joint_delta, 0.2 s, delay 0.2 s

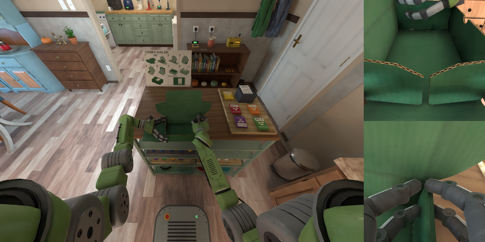R joints -18 -36 69 65 -23 -45 121, 626 -117 970, 91 -8 -40, 4 -96 29, 3, tips 18 -11 144, 18 8 144, -18 11 146, -18 -11 145. L joints 15 20 36 24 113 -125 30, 577 91 933, 0 -95 -31, -100 0 0, 126, tips 18 81 140, 18 -79 141, -18 -79 142, -18 81 141. Torso joints 735. Base. Head 0 50. Camera 110 1 1578, 64 0 -77, 0 -100 0

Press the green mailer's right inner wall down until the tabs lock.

R502516474485481522511497t500530482i500461470m500456467r500541470 L500506493498498504496500t500482506i500530508m500565504r500433505 B500500500 E500500
